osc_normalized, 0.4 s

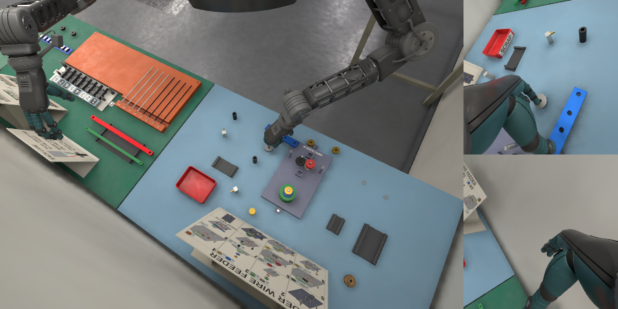R 405 -467 411, 0 0 -100, 100 0 0, 96, tips 15 -12 123, 21 106 124, 4 106 125, -13 107 122. L 282 130 55, -13 32 -94, -36 87 34, 47, tips 14 -5 123, 15 -90 124, 6 -43 74, -10 -40 66. Base. Camera 751 64 974, -40 -12 -91, -6 99 -10

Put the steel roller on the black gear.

[0.000, 0.000, 0.000, 0.000, 0.000, 0.000, -1.00, 0.000, 0.000, 0.000, 0.000, 0.000, 0.000, 0.000, 0.000, 0.000, 0.000, 0.000, 0.000, 0.039, -0.111, -0.005, -0.219, 0.095, -0.209, 0.39, 0.011, -0.080, -0.103, 0.002, 0.061, -0.092, 0.000, 0.000, 0.000, 0.000, 0.000, 0.000, 0.000, 0.000, 0.000]
